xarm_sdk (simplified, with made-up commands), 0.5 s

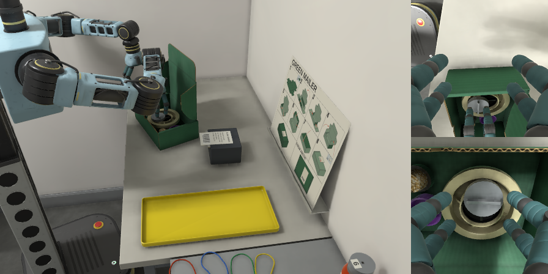R 464 22 862, 1 0 -100, -1 100 0, 59, tips 18 -38 131, 19 38 131, -19 37 131, -19 -37 131. L 465 197 905, 7 -11 -99, 100 -2 7, 68, tips 18 43 131, 19 -42 131, -19 -42 131, -19 42 131. Base. Camera 31 -1159 1615, 39 71 -59, 87 -49 -1
right.set_servo_cartesian([464.0, 21.5, 861.5, 179.9, 0.3, -179.5])
right.set_gripper_position(448)
right.move_thumb(18.5, -37.6, 130.7)
right.move_index(18.6, 37.5, 130.9)
right.move_middle(-18.6, 37.2, 131.0)
right.move_ring(-18.6, -37.4, 130.9)
left.set_servo_cartesian([464.6, 197.1, 905.3, 175.8, 6.2, 88.5])
left.set_gripper_position(519)
left.move_thumb(18.5, 42.7, 130.7)
left.move_index(18.6, -41.7, 130.9)
left.move_middle(-18.6, -42.2, 130.9)
left.move_ring(-18.6, 41.9, 130.6)
base.move(0.0, 0.0, 0.0)

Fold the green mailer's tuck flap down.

right.set_servo_cartesian([457.3, -14.6, 956.1, 184.2, 3.9, -158.8])
right.set_gripper_position(391)
right.move_thumb(18.5, -31.6, 130.7)
right.move_index(18.6, 31.5, 130.9)
right.move_middle(-18.6, 31.2, 131.0)
right.move_ring(-18.6, -31.4, 130.9)
left.set_servo_cartesian([471.9, 165.5, 894.1, 179.0, 17.4, 90.0])
left.set_gripper_position(534)
left.move_thumb(18.5, 43.5, 130.7)
left.move_index(18.6, -43.1, 130.9)
left.move_middle(-18.6, -43.8, 130.8)
left.move_ring(-18.6, 43.3, 130.5)
base.move(0.0, 0.1, 0.0)
